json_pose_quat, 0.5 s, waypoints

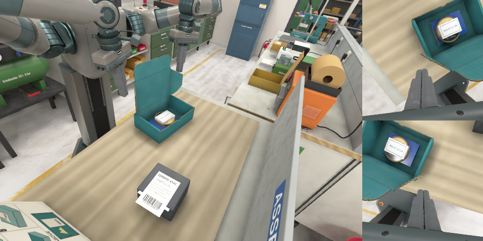R 454 -183 206, 5 13 -99, 24 -96 -11, 0. L 468 136 205, 5 -13 -99, -32 -94 11, 0. Base. Camera 930 -551 584, -39 66 -64, 80 59 12
{"right": {"position": [0.454, -0.183, 0.206], "rotation": [0.060, -0.990, -0.121, -0.035], "gripper": 0.000}, "left": {"position": [0.468, 0.136, 0.205], "rotation": [0.061, 0.984, -0.161, 0.036], "gripper": 0.000}, "base": [0.000, 0.000, 0.000]}

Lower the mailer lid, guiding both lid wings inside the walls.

{"right": {"position": [0.429, -0.147, 0.204], "rotation": [0.008, -0.976, -0.212, -0.052], "gripper": 0.047}, "left": {"position": [0.440, 0.103, 0.204], "rotation": [0.010, 0.966, -0.253, 0.052], "gripper": 0.047}}
